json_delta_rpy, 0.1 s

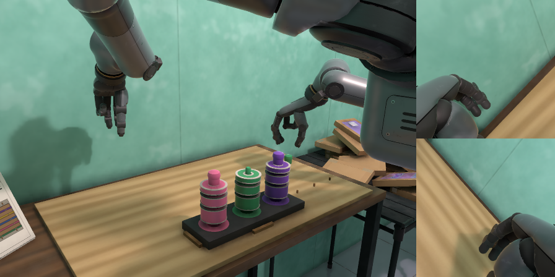R 512 -259 125, 1 0 -100, 98 21 1, 38, tips 16 20 123, 26 74 125, 6 74 124, -13 40 67. L 694 175 211, 0 0 -100, -96 26 0, 60, tips 17 -9 123, 27 -85 124, 6 -85 125, -13 -40 66. Camera -78 561 447, 72 -63 -31, -66 -75 0

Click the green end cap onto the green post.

{"right": {"position": {"x": 12.2, "y": -20.8, "z": -9.4}, "rotation": {"roll": 0.0, "pitch": 0.1, "yaw": -5.1}}}
